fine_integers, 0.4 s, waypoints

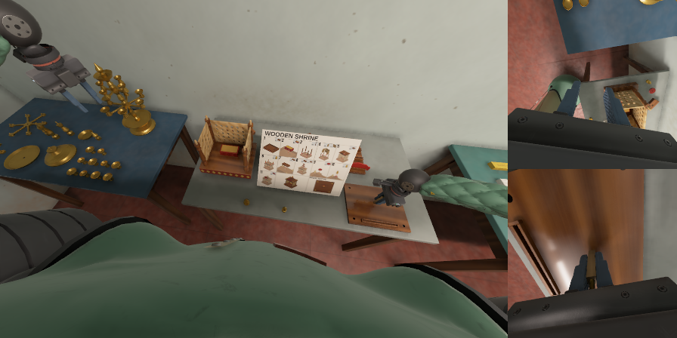R 502 -529 823, 0 0 -100, 100 0 0, 12. L 499 605 1233, 0 0 -100, 93 -38 0, 40. Base. Head 9 59. Camera 125 11 1590, 51 8 -86, 16 -99 0
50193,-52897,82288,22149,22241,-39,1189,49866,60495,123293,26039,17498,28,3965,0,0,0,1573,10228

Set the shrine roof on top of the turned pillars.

50182,-52962,88241,22123,22254,-25,0,49866,60425,123327,26031,17493,26,3965,-1,1,2,1573,10225
